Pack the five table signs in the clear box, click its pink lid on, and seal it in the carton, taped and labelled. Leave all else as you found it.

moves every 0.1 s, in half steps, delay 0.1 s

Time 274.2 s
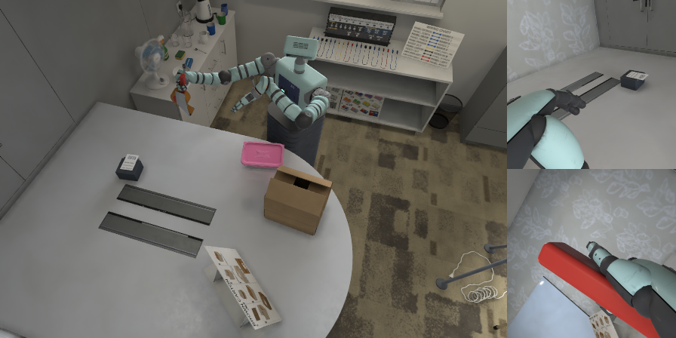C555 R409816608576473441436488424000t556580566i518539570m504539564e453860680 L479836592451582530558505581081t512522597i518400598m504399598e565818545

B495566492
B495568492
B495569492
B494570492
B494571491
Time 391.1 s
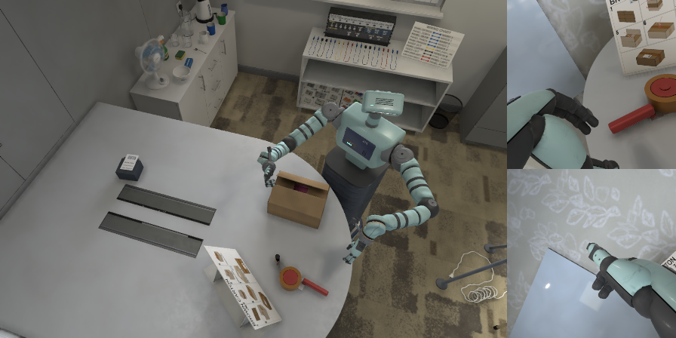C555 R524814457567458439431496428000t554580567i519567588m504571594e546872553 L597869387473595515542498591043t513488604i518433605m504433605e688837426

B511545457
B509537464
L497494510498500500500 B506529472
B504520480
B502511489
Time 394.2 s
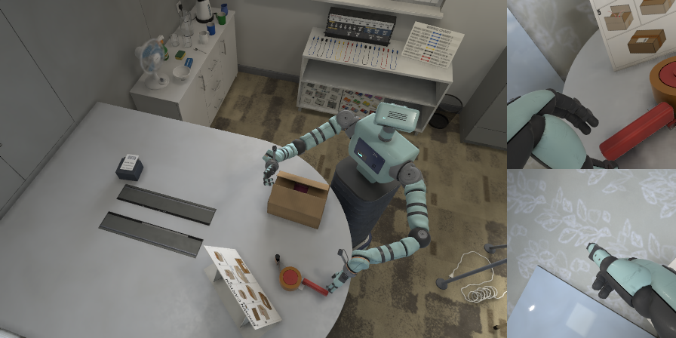C555 R523812457558458430422496438000t554580567i519567588m504571594e557871548 L582902366474595516552499586043t513488604i518433605m504433605e675855404

L489554481
L495548493
L500548500
L500542502
L501524504
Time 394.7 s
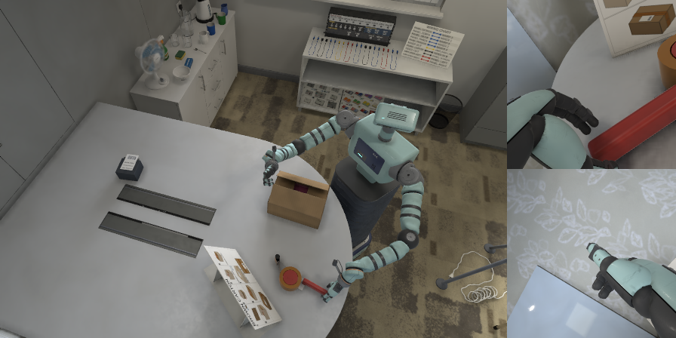C555 R522812457558458430422496437000t554580567i519567588m504571594e557872549 L580917361473595516551500586043t513488604i518433605m504433605e670863407

L503506504
L501498504
Lt500497500i500502500m500503500
Lt500495500i500505500m500505500
Lm500505500
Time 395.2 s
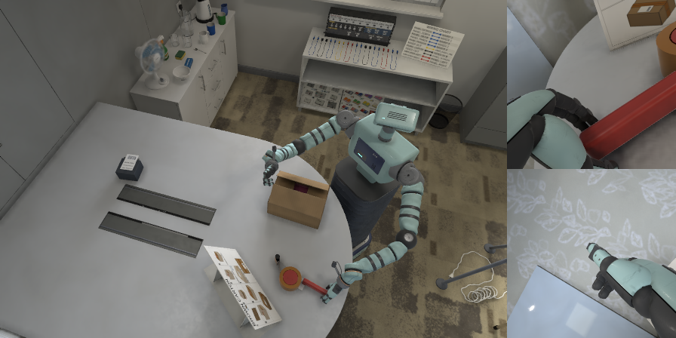C555 R522812457558458430422496437000t554580567i519567588m504571594e557872549 L580920361473595515551500586040t513487604i518434605m504434605e670864407

Lt500496500i500504500m500505500
Lt500496500i500504500m500505500
Lt500496500i500504500m500505500
Lt500496500i500504500m500505500
Lt500496500i500504500m500505500
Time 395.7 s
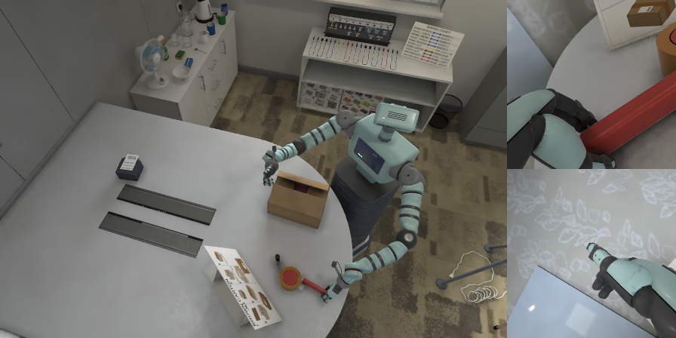C555 R522812457558458430422496437000t554580567i519567588m504571594e557872549 L580920361473595515551500586028t513481604i518441605m504441605e670864407

Lt500496500i500504500m500505500
Lt500496500i500504500m500505500
Lt500501500i500504500m499500500
Li500504500m500500499
Lt500494499i500502500m500503499
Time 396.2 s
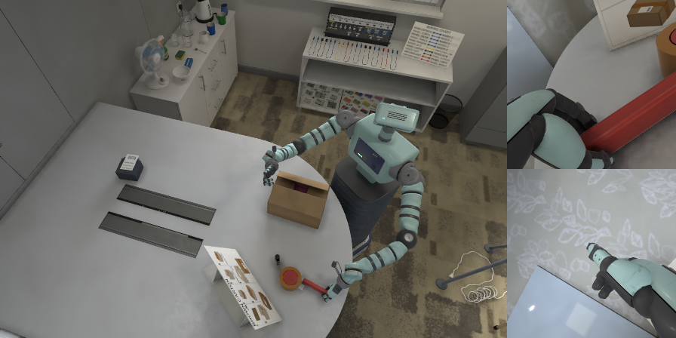C555 R522812457558458430422496437000t554580567i519567588m504571594e557872549 L580920361473595515551500586020t513479605i518446605m503446606e670864407

Lt501481495i499509497m500507498
Lt503471489i499515493m500510496
Lt503469487i499518492m501511495
L501488504498500498500m501512495
L499454504492500485500
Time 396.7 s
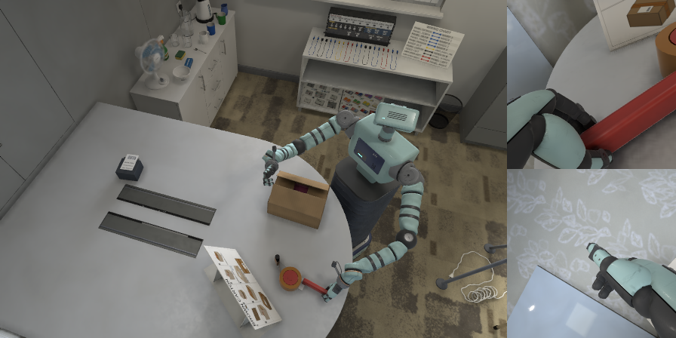C555 R522812457558458430422496437000t554580567i519567588m504571594e557872549 L580919361473595515551501586016t512476604i517448605m504447605e670864407

L499418506484500474500e475446497
L497406508482500468500i500519492e468438502
L495406511480500468500
L494410515480500468500
R503496504 L494412515479500466500
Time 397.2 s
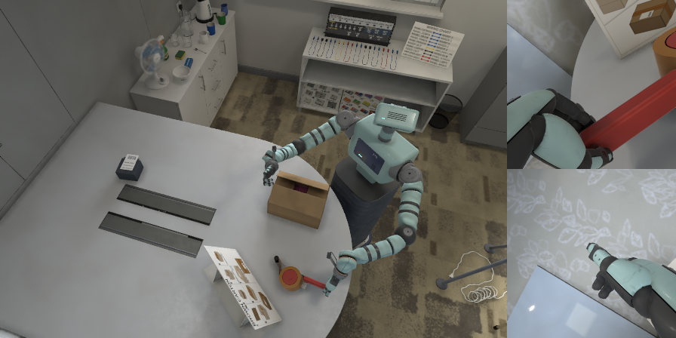C555 R522812457558458430422496437000t554580567i519567588m504571594e557872549 L579897362501600499551500586016t513475604i517447605m503447606e662849407

L494418515479500466500
L492422517480502468500
L491426521480504468500
L491430523478506469500
L491434525478508469500
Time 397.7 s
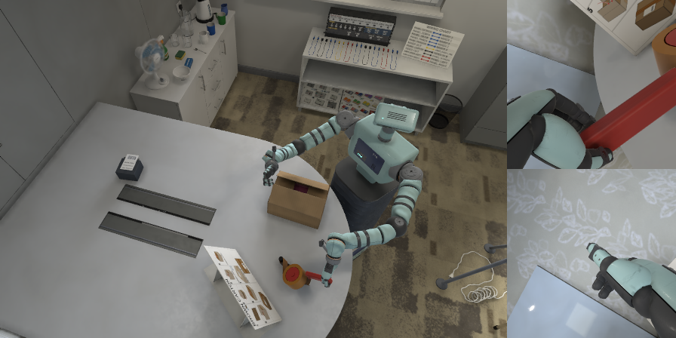C555 R522812456558458430422496437000t554580567i519567588m504571594e557872549 L577877366531593480554501584016t513475604i517447605m503447606e649839414

L490438528478508471500t502473488m501513493
L488440532478510473500
L489440536480514472500
L488438542480516474500
L484434549479518479500e481466525
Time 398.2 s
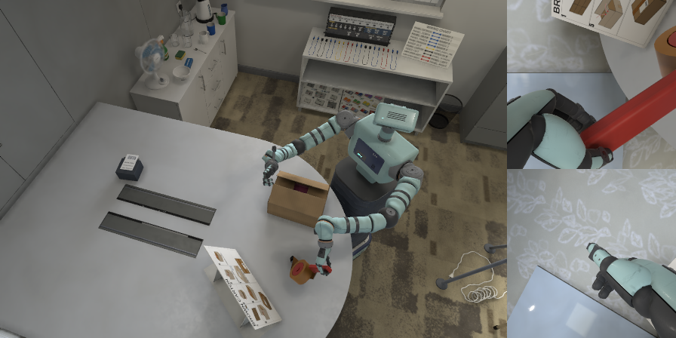C555 R522812457558458430422496437000t554580567i519567588m504571594e557872549 L574861374550576458563501577016t513475604i517447605m504447605e641832421

L483428555479522481500e487462522
L482424559481526482500e488472518
L480422563482526484500e491474519
L481422565482528486500e491464521
L479424567484530488500e496468519
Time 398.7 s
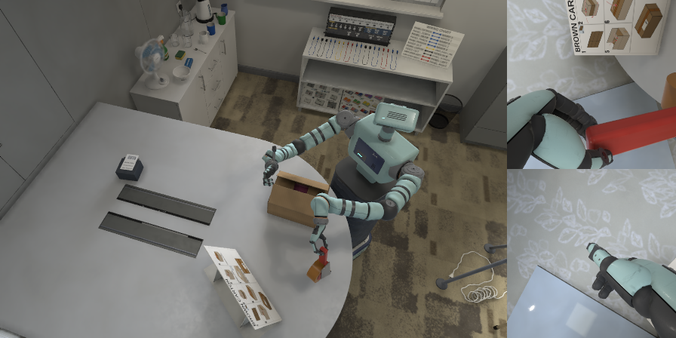C555 R522812456558458430422496437000t554580567i519567588m504571594e557872549 L568840388548557433581502559016t513476604i517448605m505447605e639822425

L479424569486530490500e496470519
L481426567487530492500
L481428567487532496500
L481428567488534498500
L483430567488534498500
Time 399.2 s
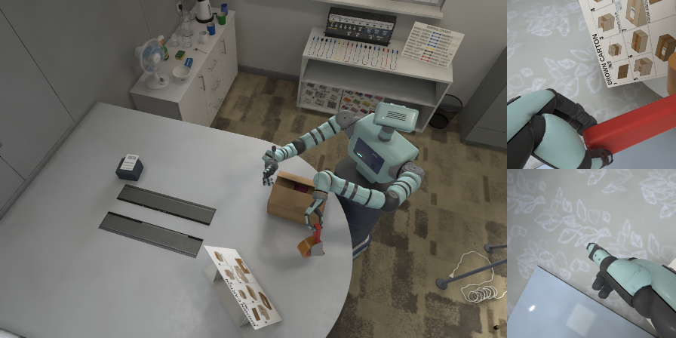C555 R522812457558458430422496437000t554580567i519567588m504571594e557872549 L561822405530545416594502534016t512476604i517448605m505447605e639815428

L481434567490536497500
R506496501 L481438569490536497500
R510496501 L479442571490534499500
R514496498 L479452571492534499500
R517496494 L479462571494536501500
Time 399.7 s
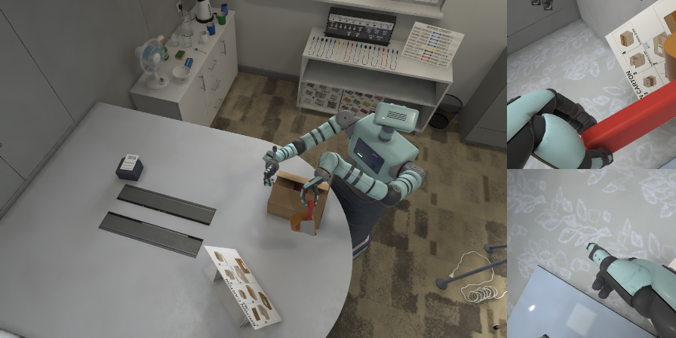C555 R523812456558458430422496438000t554580567i519567588m504571594e557872548 L553805425497535406600501497016t513476604i517448605m505447605e640808433

R523496491 L479472571496538501500e499490510
R529498488500498500500 L479480571496538501500
R532498486 L478486574496536503500
R532496486 L476490576496536503500
R529496488 L479492569498536500500
